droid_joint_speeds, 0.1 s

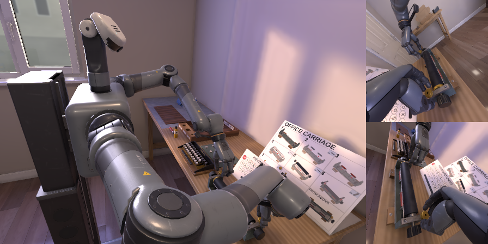R joints 22 96 -35 113 111 -42 -34, 508 -353 99, -1 -1 -100, 65 76 -1, 19, tips 15 29 123, 25 67 125, 6 62 124, -13 42 57. L joints 95 41 -102 107 91 -25 3, 502 -98 99, 2 0 -100, -15 99 0, 28, tips 17 -24 123, 25 -68 125, 6 -69 124, -13 -40 67. Torso joints 639. Base. Camera 89 -659 630, 33 85 -41, 94 -34 5

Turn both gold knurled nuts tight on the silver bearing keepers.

[0.00, 0.00, 0.00, 0.00, 0.00, 0.00, 0.00, 0.69, 0.001, 0.011, -0.001, 0.001, -0.017, 0.000, 0.000, 0.000, 0.000, 0.000, -0.022, 0.013, 0.00, 0.00, 0.00, 0.00, 0.00, 0.00, 0.00, 0.71, 0.000, 0.000, 0.000, 0.000, 0.000, 0.000, 0.000, 0.000, 0.000, 0.000, 0.000, 0.000, 0.000, 0.000, 0.000, 0.00]
